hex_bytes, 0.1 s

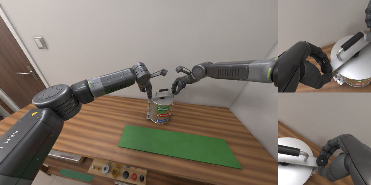R 240 337 524, -24 97 1, 3 0 100, 20, tips 12 29 124, 24 65 125, 6 64 124, -9 40 62, -21 39 56. L 67 337 480, 24 97 -1, 1 -1 -100, 21, tips 16 -29 124, 23 -65 125, 6 -65 125, -10 -40 60, -21 -39 54. Base. Head -1 29. Camera 552, 0 55 84, 100 0 0

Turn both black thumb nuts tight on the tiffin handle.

7FA8027FF7A9804967F138007E180D80280D8067FB80E8088017FF7EF7F88017F38008008007A580296CEE68008168078017F48068007F4806800800800800800800800800800800800
